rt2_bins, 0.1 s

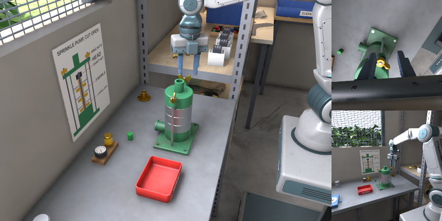R 522 97 215, 0 0 -100, -86 -51 0, 39. Base. Camera 303 912 629, 28 -78 -56, -94 -34 1

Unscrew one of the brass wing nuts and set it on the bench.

0 125 135 128 128 128 123 163 128 128 128
